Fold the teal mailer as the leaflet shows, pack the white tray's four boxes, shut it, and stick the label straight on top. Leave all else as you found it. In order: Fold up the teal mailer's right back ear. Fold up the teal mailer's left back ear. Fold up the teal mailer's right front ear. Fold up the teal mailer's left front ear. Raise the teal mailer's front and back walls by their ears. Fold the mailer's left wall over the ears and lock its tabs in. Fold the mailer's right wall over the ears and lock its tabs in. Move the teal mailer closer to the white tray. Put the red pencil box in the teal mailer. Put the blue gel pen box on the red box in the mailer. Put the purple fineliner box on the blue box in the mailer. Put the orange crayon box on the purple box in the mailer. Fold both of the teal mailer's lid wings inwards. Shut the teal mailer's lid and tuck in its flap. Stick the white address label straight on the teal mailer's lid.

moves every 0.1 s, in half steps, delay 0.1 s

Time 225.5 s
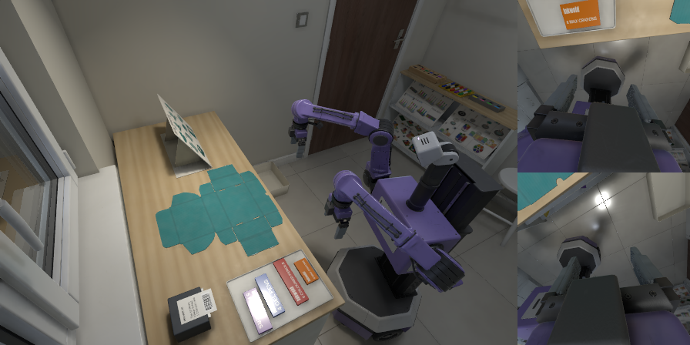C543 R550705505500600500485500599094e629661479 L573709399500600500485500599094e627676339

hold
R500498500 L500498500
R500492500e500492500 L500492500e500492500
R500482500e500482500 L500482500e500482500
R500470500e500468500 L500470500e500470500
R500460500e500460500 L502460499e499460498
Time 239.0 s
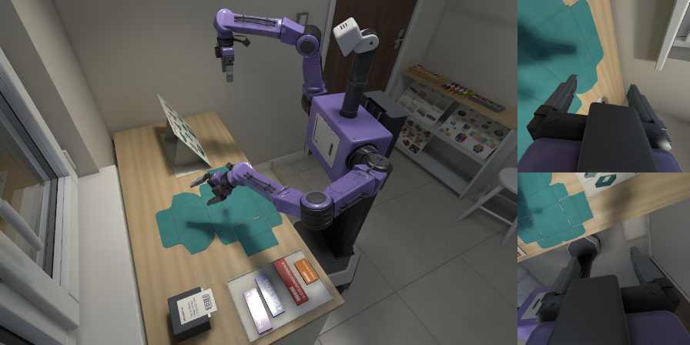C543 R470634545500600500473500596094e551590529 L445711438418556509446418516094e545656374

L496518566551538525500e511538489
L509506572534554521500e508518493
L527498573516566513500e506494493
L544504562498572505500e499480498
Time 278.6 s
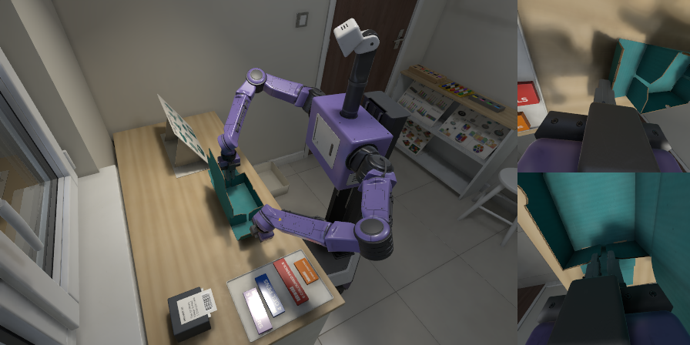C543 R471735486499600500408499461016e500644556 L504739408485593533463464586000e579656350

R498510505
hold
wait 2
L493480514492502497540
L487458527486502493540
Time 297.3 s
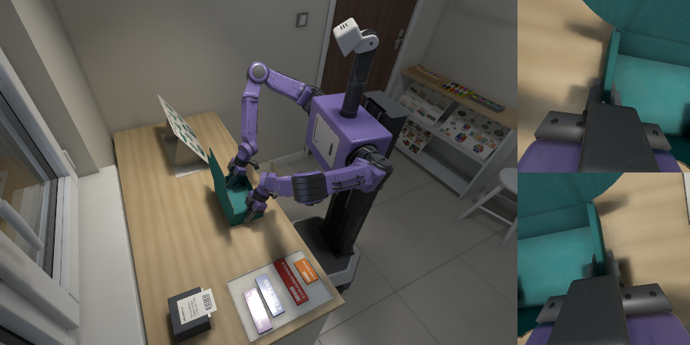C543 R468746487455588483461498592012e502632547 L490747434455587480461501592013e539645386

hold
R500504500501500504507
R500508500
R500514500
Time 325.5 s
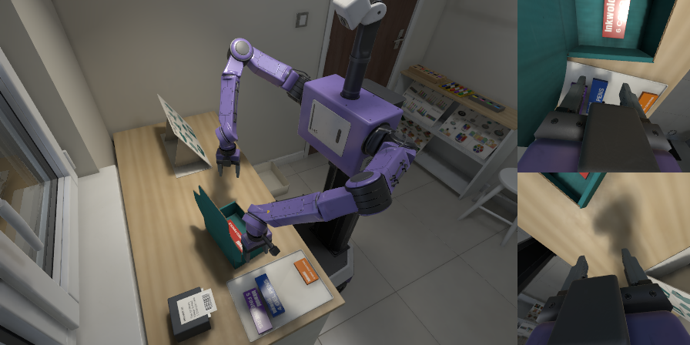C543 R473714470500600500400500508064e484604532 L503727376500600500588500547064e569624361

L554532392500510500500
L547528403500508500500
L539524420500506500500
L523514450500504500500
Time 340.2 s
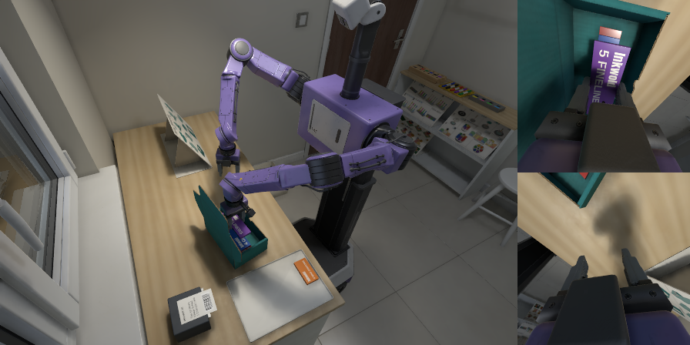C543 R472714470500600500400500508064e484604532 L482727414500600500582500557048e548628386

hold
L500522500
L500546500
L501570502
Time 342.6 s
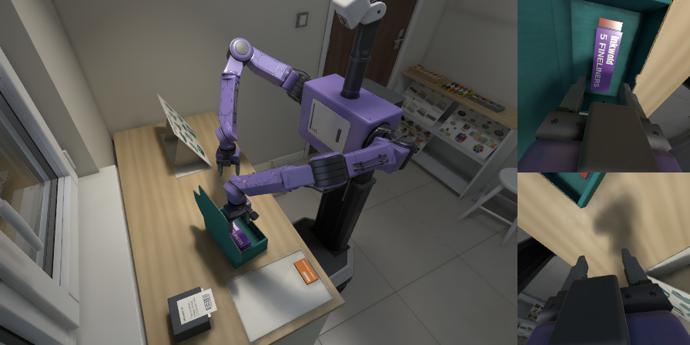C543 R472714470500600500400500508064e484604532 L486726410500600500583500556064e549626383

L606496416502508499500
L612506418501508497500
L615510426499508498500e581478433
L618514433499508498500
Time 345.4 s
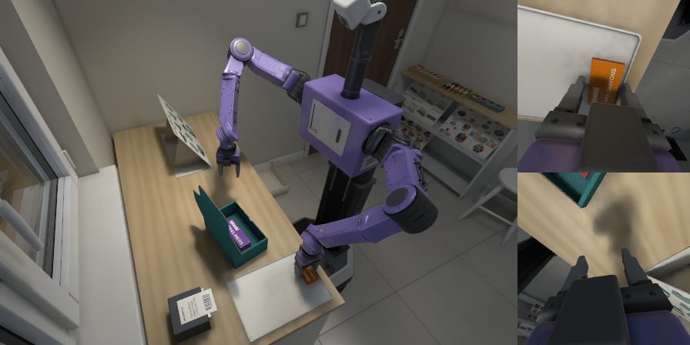C543 R473714470500600500400500508064e484604532 L550749375501600500590500543067e590625350

L500480500
L500450500
L499422498e543450500
L501418502e546450501
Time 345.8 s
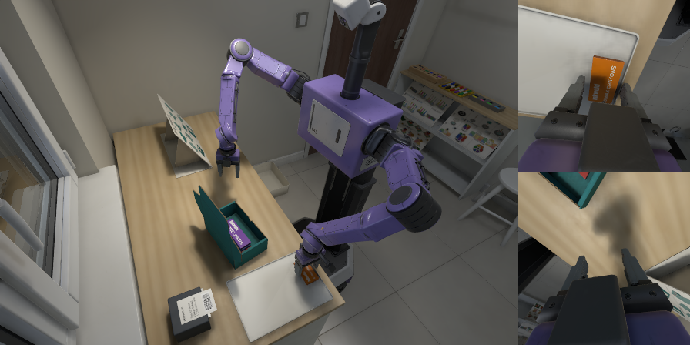C543 R472714470500600500400500508064e484604532 L550744375500600500590500543067e592623350

L503442501
hold
L500494500
hold
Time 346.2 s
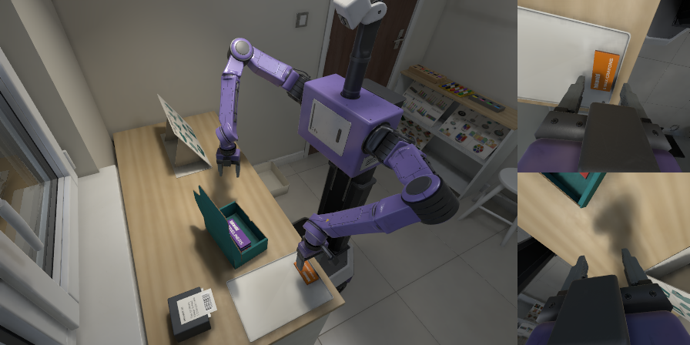C543 R473714470500600500400500508064e484604532 L550735375500600499590500543067e598616350

hold
L500520500
L500542500
L500560500502500499500
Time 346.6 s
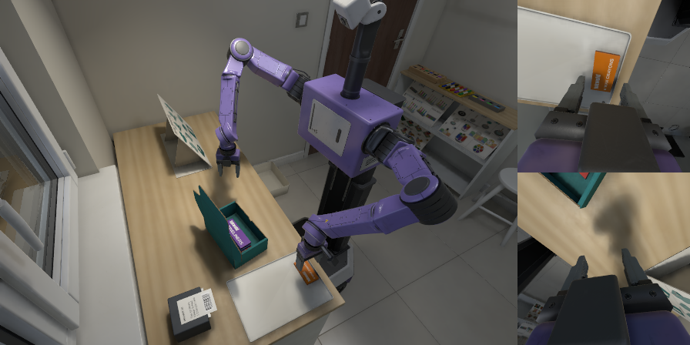C543 R473714470500600500400500508064e484604532 L550737375500600499590500543067e598617350

L498562501503498501500
L500550500e481536497
L500536500e488528498
L500522500e493518499
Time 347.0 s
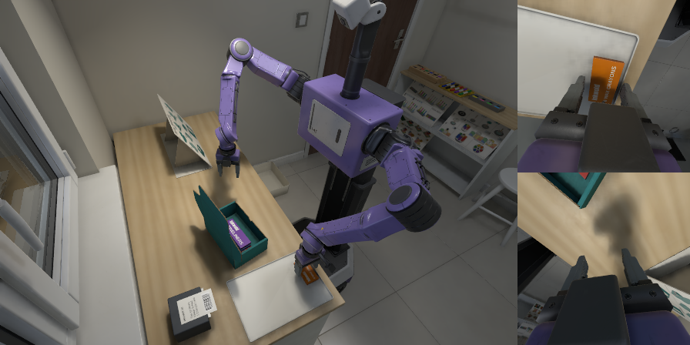C543 R472714470500600500400500508064e484604532 L550747375500600500590499544067e592623350

L501518502e494514500
L500512500
L500508500
hold
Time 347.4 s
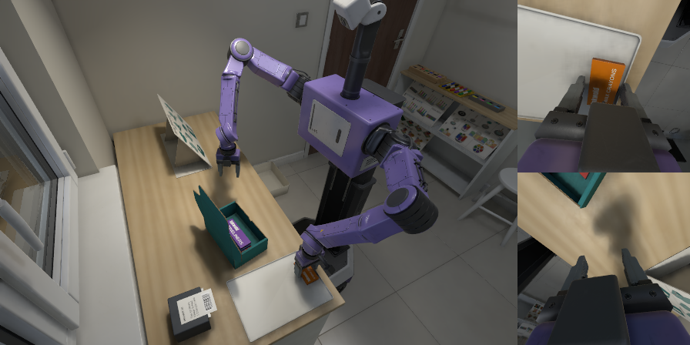C543 R473714470500600500400500508064e484604532 L550749375501600500590499544067e591625350

hold
L500478500
L500450500
L497422499e543450500
L500418500e546452501
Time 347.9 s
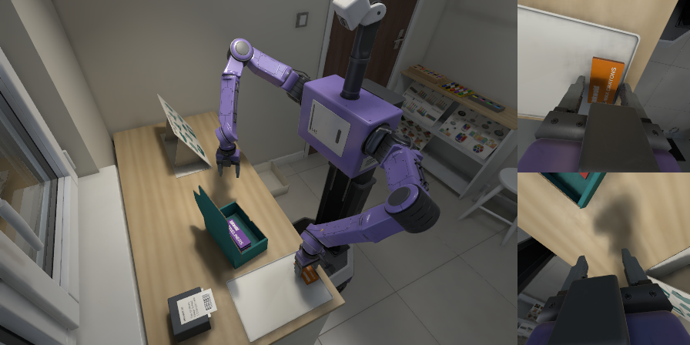C543 R472714470500600500400500508064e484604532 L550746375500600500590499544067e592623350

L501442502
hold
L500494500
hold
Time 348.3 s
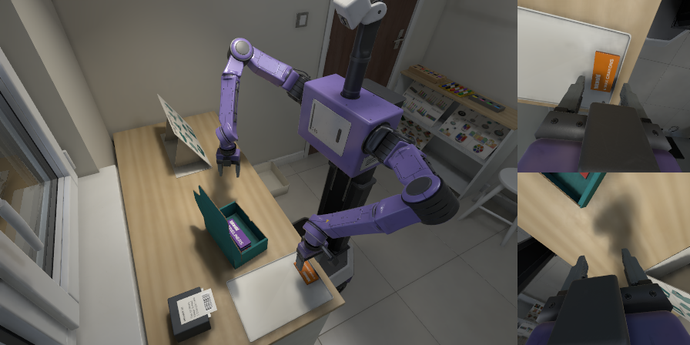C543 R473714470500600500400500508064e484604532 L550735375500600500590500544067e598617350

hold
L503520501
L503542501500502500500
L502562499
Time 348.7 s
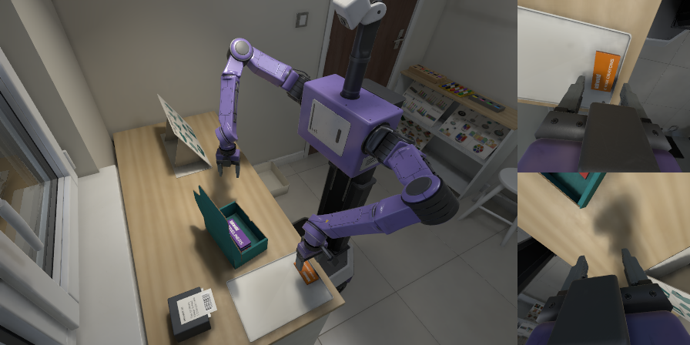C543 R473714470500600500400500508064e484604532 L550736375500600500590500544067e598617350

L499562498
L500550500e476536499
L500536500498500501500e485526500
L500524500e491522499
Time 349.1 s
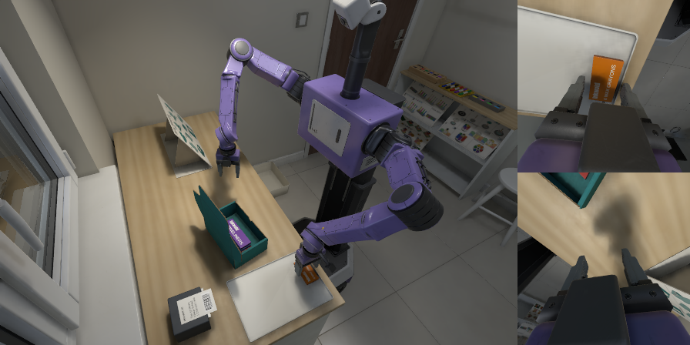C543 R472714470500600500400500508064e484604532 L550746375500600501590499543067e592623350

L500518500
L501512502
L500508500
hold
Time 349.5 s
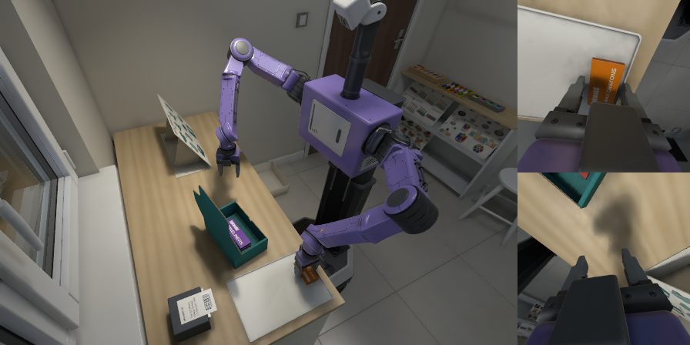C543 R473714470500600500400500508064e484604532 L550749375500600500590500543067e591626350

hold
L500478500
L500450500
L499422498
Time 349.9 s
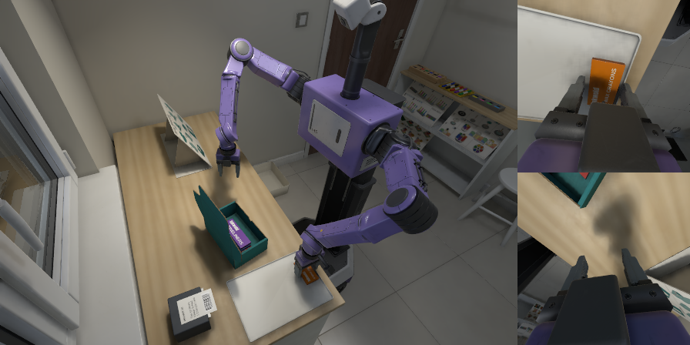C543 R473714470500600500400500508064e484604532 L550748375501600500590499543067e592623350

L500418500e546450501
L501442502
hold
L500494500
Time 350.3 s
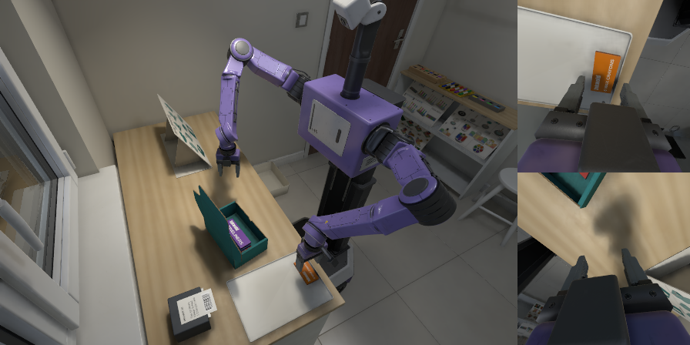C543 R473714470500600500400500508064e484604532 L550735375500600500590501543067e598616350

hold
hold
L501520502
L501542502
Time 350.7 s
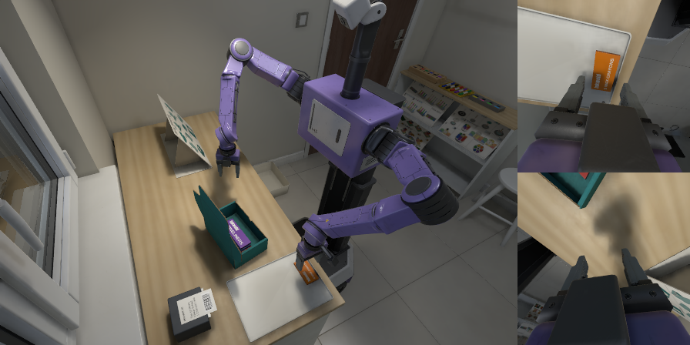C543 R473714470500600500400500508064e484604532 L550735375500600500590500543067e598617350

L500562500
L500562500
L500550500
L502536499
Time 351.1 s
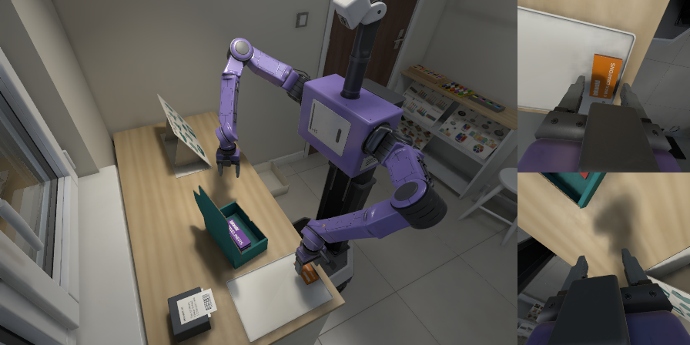C543 R473714470500600500400500508064e484604532 L550744375500600500590500543067e593621350

L500524500e495522498
L500520500
hold
L500508500
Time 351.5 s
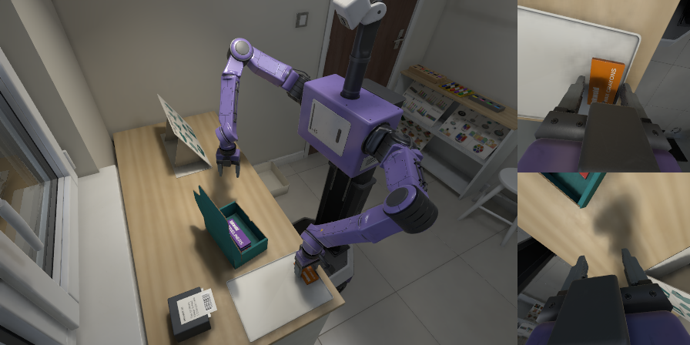C543 R473714470500600500400500508064e484604532 L550749375500600500590500543067e591625350

hold
hold
L500478500
L499450498
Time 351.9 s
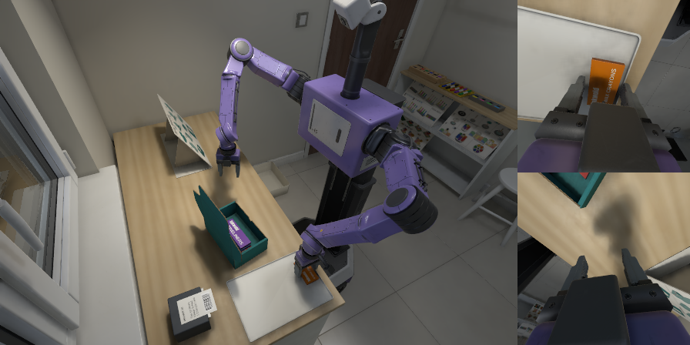C543 R473714470500600500400500508064e484604532 L550749375501600500590499543067e591625350

L499422498
L500418500e548450500
L501442502e535468501
L500470500502500499500e520486501
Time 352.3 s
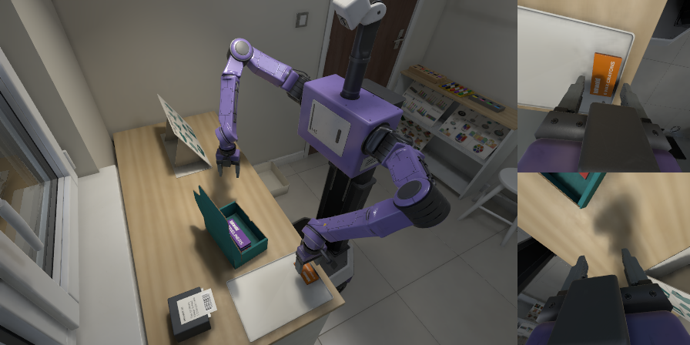C543 R473714470500600500400500508064e484604532 L550739375500600500590500543067e596618350

L500494500
hold
hold
L500524500500500500493
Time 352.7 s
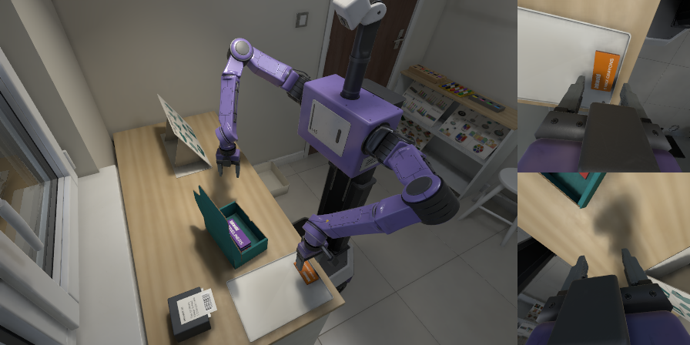C543 R473714470500600500400500508064e484604532 L550735375500600500590500543067e599616350

L500550500
L500568500
L497564499e467542498
L498548501e480534497
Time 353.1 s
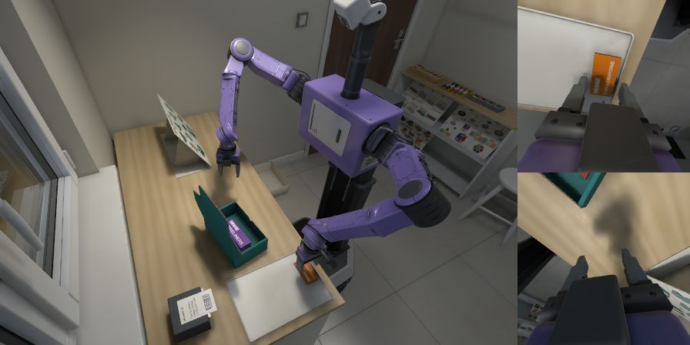C543 R473714470500600500400500508064e484604532 L550742375500600500590499543060e594620350

L500532500
L497514499
L494506496
L490500496
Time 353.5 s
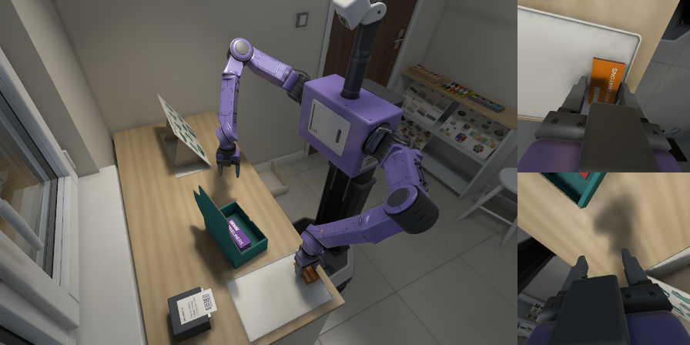C543 R473714470500600500400500508064e484604532 L549749375500600500590500543060e591625350

L490500496
L492504497
L497508497
L499510498
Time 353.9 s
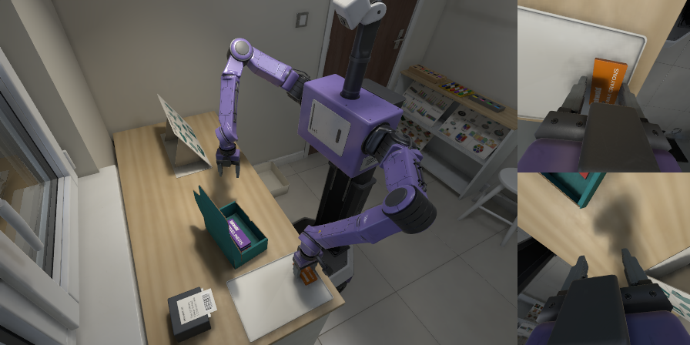C543 R473714470500600500400500508064e484604532 L548749374500600500590500543060e590625350

hold
hold
hold
L500498500500500500482
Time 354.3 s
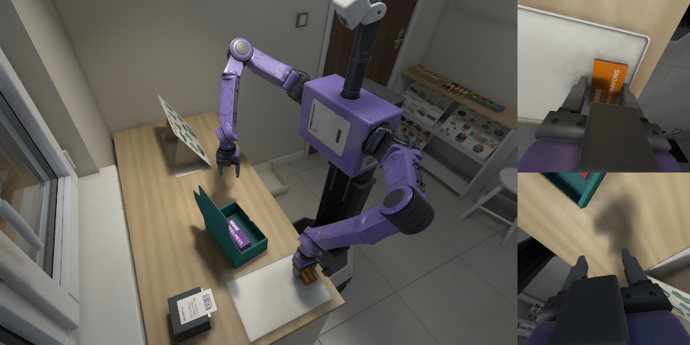C543 R473714470500600500400500508064e484604532 L548750374500600500590500543060e589626350

hold
hold
hold
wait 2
L500472500
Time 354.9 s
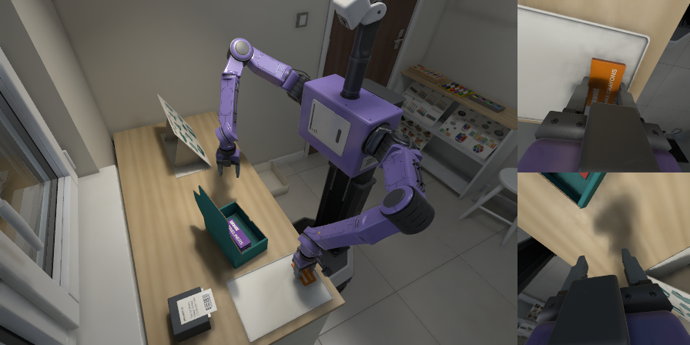C543 R473714470500600500400500508064e484604532 L547750374500600501590500543051e589626350

L498442501
L491406504e539442501
L478394511500498500500e535440507
L446404522500496500500e500448515
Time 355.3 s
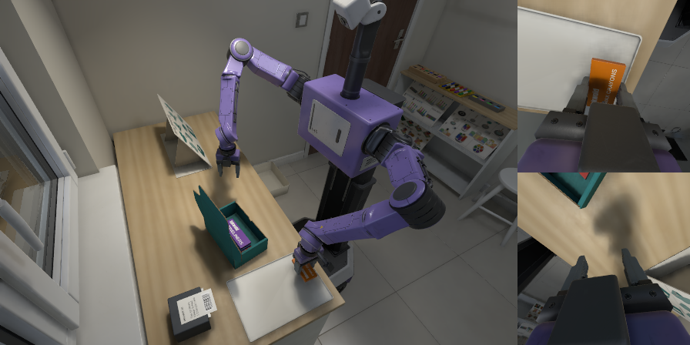C543 R473714470500600500400500508064e484604532 L547740374500600500590500543051e593621350

L416428532499494498500e454464525
L391456540499494498500
L380474544499494498500
L378486549500494500500
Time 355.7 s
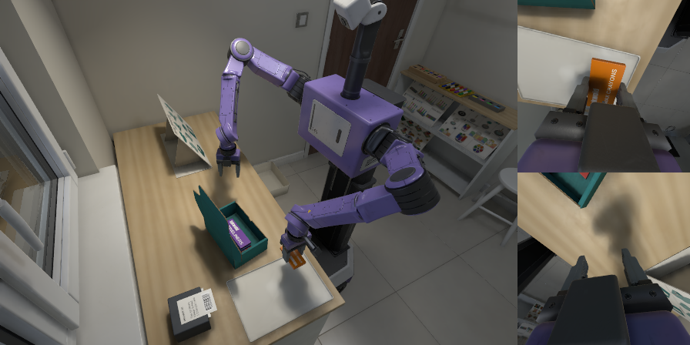C543 R473714470500600500400500508064e484604532 L533728380501600500589500547051e588613354

L380490555501494502500e404516545
L382492560501492502500e409526547
L384494566501492502500
L388498571501492502500
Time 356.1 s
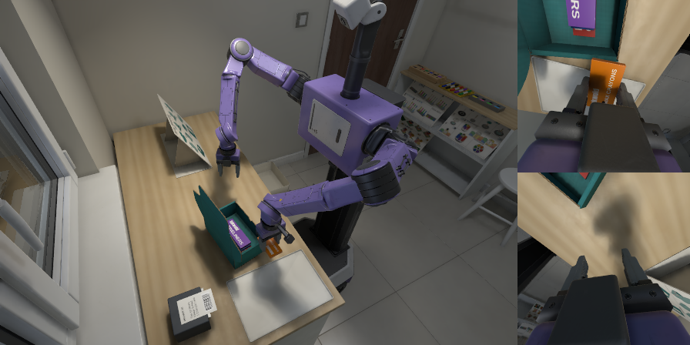C543 R473714470500600500400500508064e484604532 L512726390501600500587499550051e571615362

L391500576501492502500
L394502579499492503500
L398502580499490503500e430542573
L410504571
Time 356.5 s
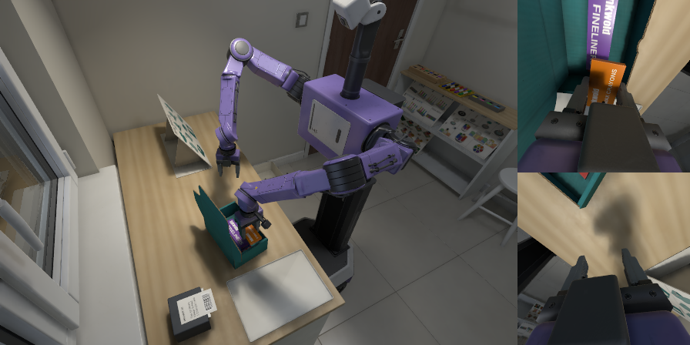C543 R473714470500600500400500508064e484604532 L493726403501600500584499554051e557620374

L426504558501494502500
L453502534501496502500
L478500515
hold
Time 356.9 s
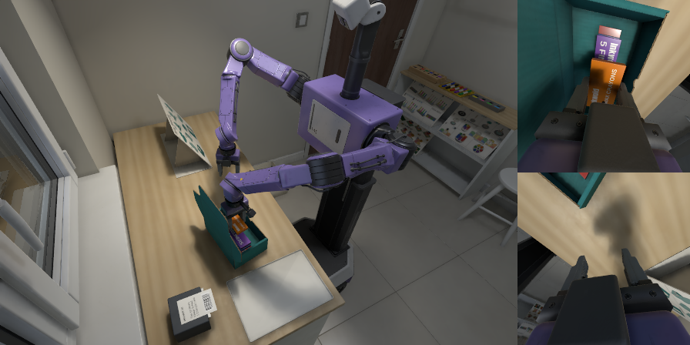C543 R472714470500600500400500508064e484604532 L481726414501600500582499557051e548628386

hold
hold
hold
hold
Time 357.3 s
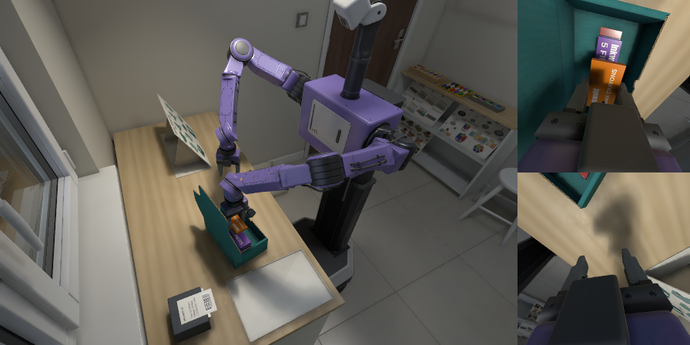C543 R473714470500600500400500508064e484604532 L482726413500600500582500557051e548628386

L500528500
L500556500
L502578499
L500576500
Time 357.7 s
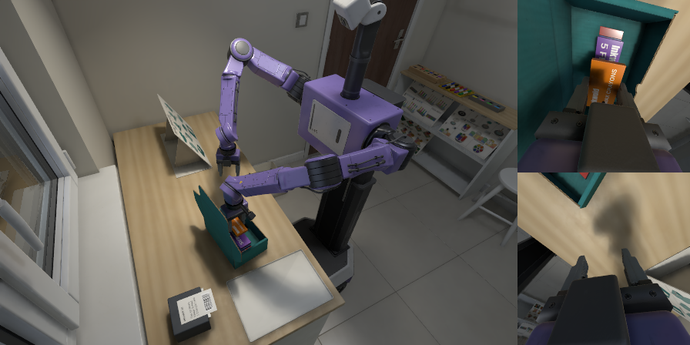C543 R473714470500600500400500508064e484604532 L482732413501600500582499557051e547630387

L500558500
L500536500
L500514500
hold
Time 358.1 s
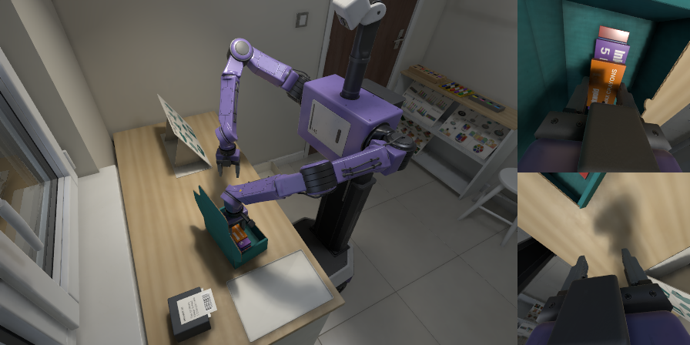C543 R472714470500600500400500508064e484604532 L482742413500600500582499557051e545638389

L500500500
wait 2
R489490489500490500497 L500500500500500500511
R477480479497480499500 L500496500
R462466466497468499500 L500472500
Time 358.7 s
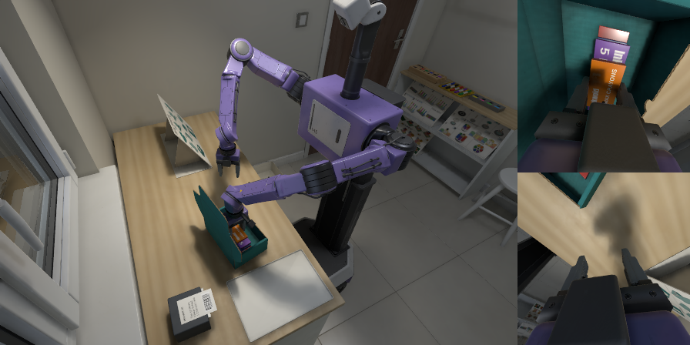C543 R472713469500600500400500506061e484604532 L482742413500600500582500557062e545638389

R454460460496460500500 L501440497e508458484
R450456456496456500500 L506406489e520436468
R449454454496454500500 L514388475
R451454453495456498500 L530390451503500501500
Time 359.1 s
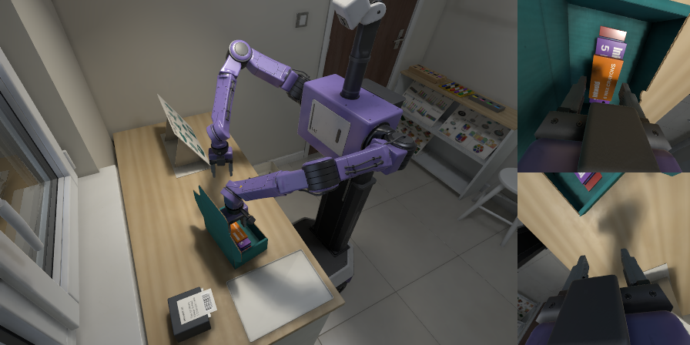C543 R465707463501600498401501485061e483606532 L482734413500600500582500557062e547632387

R450454451496456500500 L542402427
R448456452496456500500 L552418410504500500500
R445456444496456500500 L555424402504500500500e582450424
R443464428496464500500e489528442 L558428399505500502500e589458425
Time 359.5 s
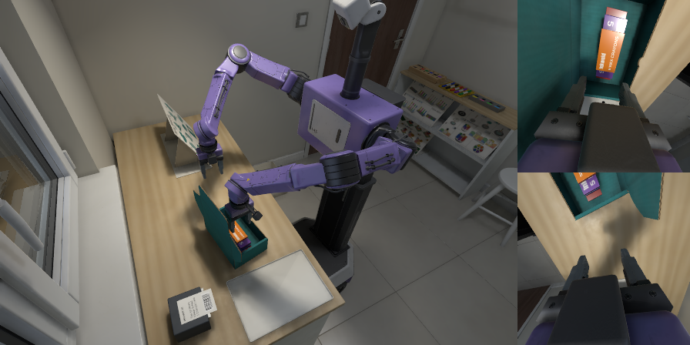C543 R456699455503600496409501459061e482608528 L487716402499600501582500557062e556618376

R438472411496474500500e490536418 L558428399e593464432
R446486408498486501500e497540406 L558430399503500501500e595470440
R456494417498494501500 L552432399504500500500e588478451
R474500446 L516440405504500500500e553494470
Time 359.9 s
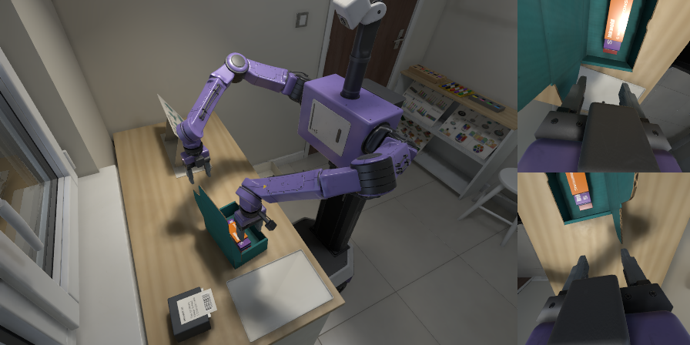C543 R445694442505600494418501443061e480614516 L497703385497600504582501557062e572611364

L475450417
L436468442
L425486468500500500500
L444498488
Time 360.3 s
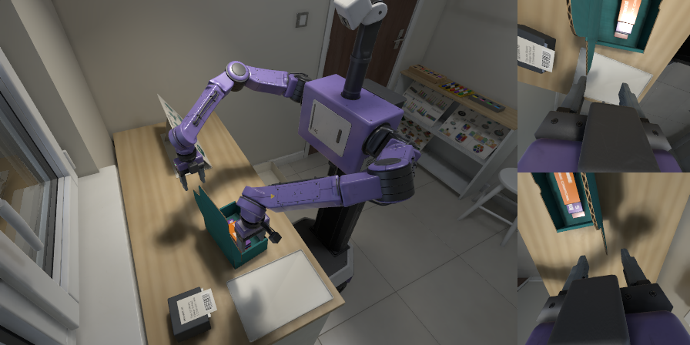C543 R442694435504600494418500442061e480617508 L496694370496600506582500557062e576611361

L470502495
hold
L502500499
hold
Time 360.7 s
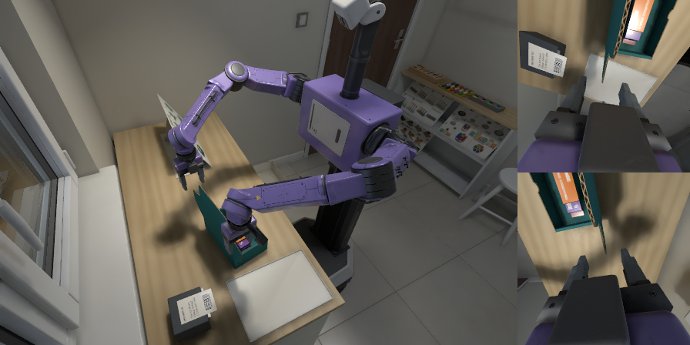C543 R441694435504600494418500443061e480617508 L488694368496600506582499557062e570614364

R498504501 L500504500
R499524498 L498524501
R501548497 L497548499
R505566496 L496566501
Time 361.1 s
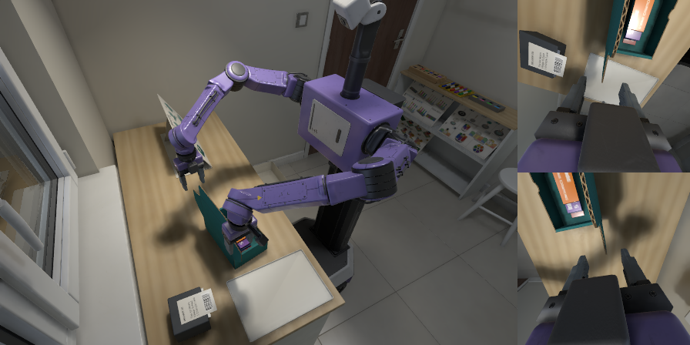C543 R441695435504600494418500443061e480617508 L488695368496600506582500557062e570614363

R503568497 L494566502500502500500
R503548497 L497548503
hold
hold
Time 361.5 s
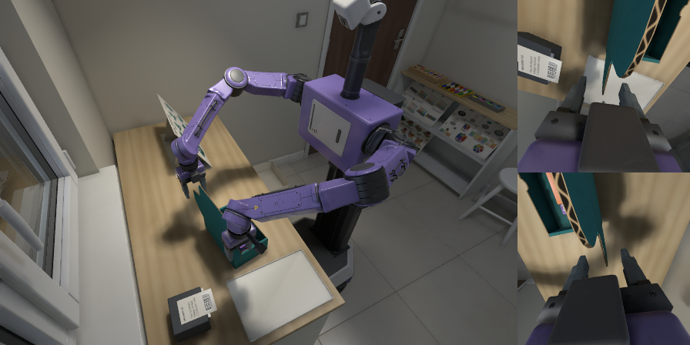C543 R442706434504600494418500443061e479622506 L487706369497600506582499557062e567619364

hold
hold
R498500501500500500460 L499500498500500500460
R498500501500500500460 L499500498500500500460
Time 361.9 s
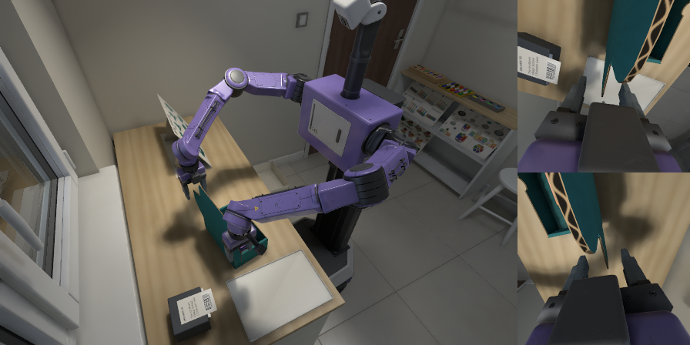C543 R442706434504600494418500443061e479623506 L488706369496600506582500557062e567619364

R500500500500500500460 L500500500500500500460
R500500500500500500478
hold
hold
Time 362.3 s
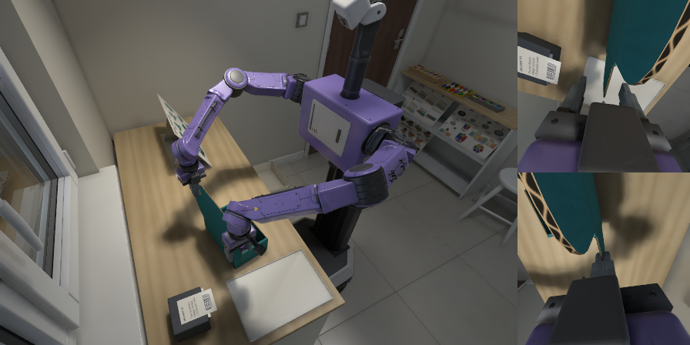C543 R442707434504600494418500443002e479623506 L487706369496600506582500557062e567619364

L500500500500500500460
hold
hold
hold
